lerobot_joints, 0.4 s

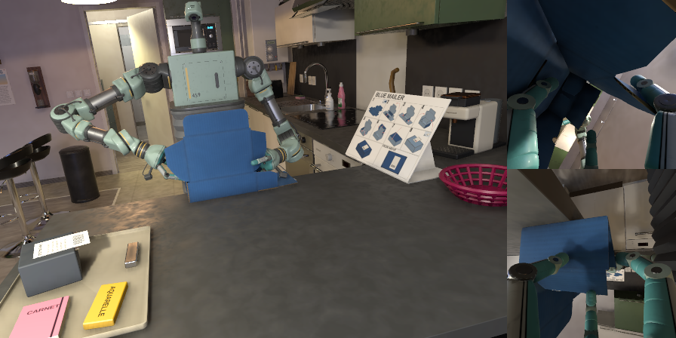R joints 43 68 -77 125 -83 24 61, 364 -134 84, 21 85 -49, -78 45 43, 78, tips 0 -46 146, 41 24 146, -41 23 147. L joints 2 24 -13 105 -94 56 -26, 449 67 78, 43 -90 -5, 81 37 45, 120, tips 0 71 147, 55 -31 149, -60 -35 147. Torso joints 479. Base. Camera 1639 -141 451, -94 19 -30, 22 97 -9
{"right_j1.pos": 42.6, "right_j2.pos": 68.2, "right_j3.pos": -76.8, "right_j4.pos": 124.6, "right_j5.pos": -82.6, "right_j6.pos": 24.2, "right_j7.pos": 61.4, "right_grip.pos": 55, "right_thumb_x.pos": 0.0, "right_thumb_y.pos": -46.5, "right_thumb_z.pos": 146.4, "right_index_x.pos": 41.0, "right_index_y.pos": 24.0, "right_index_z.pos": 146.4, "right_middle_x.pos": -40.6, "right_middle_y.pos": 22.8, "right_middle_z.pos": 146.6, "left_j1.pos": 1.5, "left_j2.pos": 23.5, "left_j3.pos": -13.2, "left_j4.pos": 104.8, "left_j5.pos": -93.9, "left_j6.pos": 55.7, "left_j7.pos": -26.0, "left_grip.pos": 84, "left_thumb_x.pos": 0.0, "left_thumb_y.pos": 71.2, "left_thumb_z.pos": 146.5, "left_index_x.pos": 54.8, "left_index_y.pos": -31.5, "left_index_z.pos": 148.9, "left_middle_x.pos": -60.1, "left_middle_y.pos": -34.9, "left_middle_z.pos": 146.9, "t1.pos": 478.8, "forward.pos": 0.0, "left.pos": 0.0, "turn_left.pos": 0.0}

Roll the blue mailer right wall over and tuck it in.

{"right_j1.pos": 61.0, "right_j2.pos": 61.9, "right_j3.pos": -86.8, "right_j4.pos": 131.3, "right_j5.pos": -123.3, "right_j6.pos": 48.6, "right_j7.pos": 99.9, "right_grip.pos": 54, "right_thumb_x.pos": 0.0, "right_thumb_y.pos": -46.6, "right_thumb_z.pos": 146.4, "right_index_x.pos": 39.7, "right_index_y.pos": 22.2, "right_index_z.pos": 146.4, "right_middle_x.pos": -41.0, "right_middle_y.pos": 22.1, "right_middle_z.pos": 147.2, "left_j1.pos": 1.1, "left_j2.pos": 23.1, "left_j3.pos": -13.3, "left_j4.pos": 102.9, "left_j5.pos": -93.4, "left_j6.pos": 56.1, "left_j7.pos": -28.3, "left_grip.pos": 100, "left_thumb_x.pos": 0.0, "left_thumb_y.pos": 70.5, "left_thumb_z.pos": 146.8, "left_index_x.pos": 94.6, "left_index_y.pos": -50.9, "left_index_z.pos": 128.2, "left_middle_x.pos": -60.3, "left_middle_y.pos": -35.1, "left_middle_z.pos": 146.8, "t1.pos": 477.9, "forward.pos": 0.0, "left.pos": 0.1, "turn_left.pos": 0.0}
